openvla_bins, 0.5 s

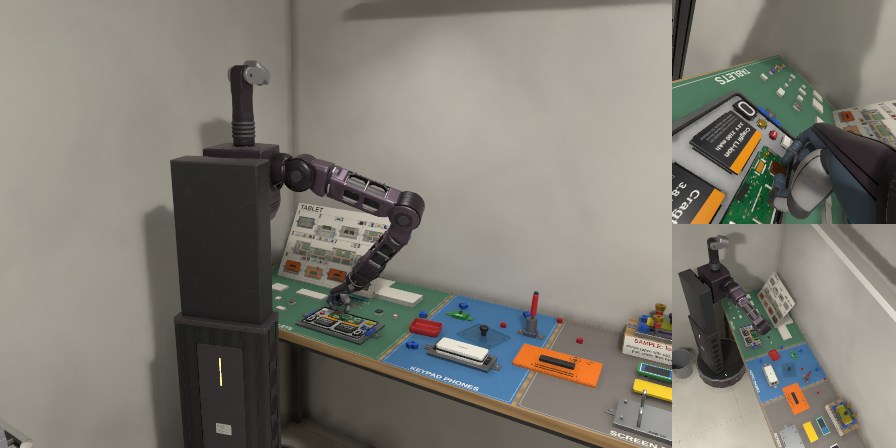R 8 286 1745, -2 96 28, -78 -19 59, 6, tips 15 25 91, 15 53 92, 5 36 61, -9 34 53, -18 33 47. Base. Camera 754, 1 -96 -27

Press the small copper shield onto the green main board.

127 128 129 110 135 108 1 128 129 128 129 124 127 128 128 128 128 128 128 128 128 128 128 128 128
